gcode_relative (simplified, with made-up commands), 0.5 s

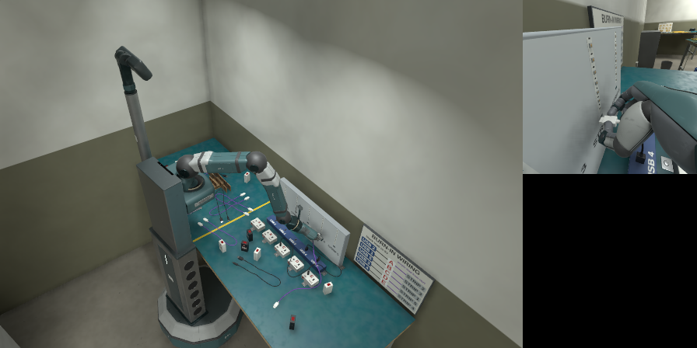R 468 -518 116, 68 -9 -73, -12 -99 0, 4, tips 16 34 106, 18 60 110, 6 46 62. Base. Camera -639 -1222 1617, 53 55 -65, 73 -69 1

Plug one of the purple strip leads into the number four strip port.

G91 G1 X-11.7 Y-0.4 Z0.1 A0.0 B0.1 C-0.8 S0.0
M100 (base) 0.4 0.0 0.2
